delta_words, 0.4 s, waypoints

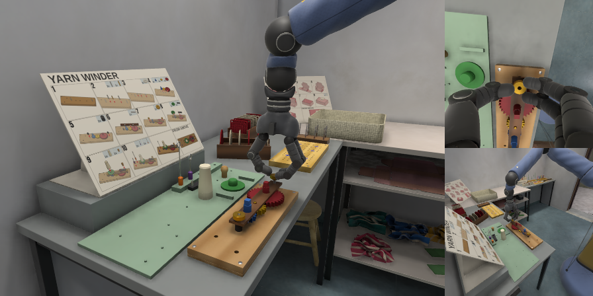R 142 306 747, -1 100 -3, 88 -1 -47, 13, tips 0 -19 159, 15 16 160, -15 16 161. Base. Camera 373, 0 29 96, 100 0 0

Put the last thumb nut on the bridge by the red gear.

R down 7 close 13t500504498i500495498m500495498 B500500500
